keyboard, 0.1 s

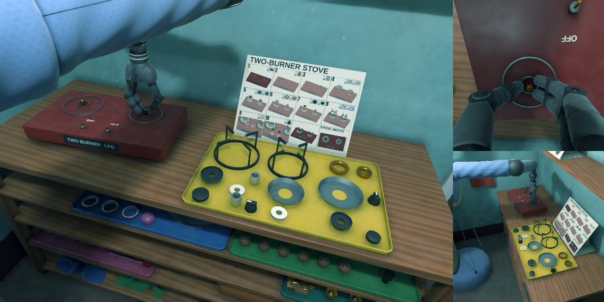R -265 571 967, 0 100 -1, -95 0 30, 18, tips 0 -21 176, 15 19 178, -15 19 178. Base. Camera 677, 3 61 79, 100 -5 0

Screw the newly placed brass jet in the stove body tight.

> w1 q10
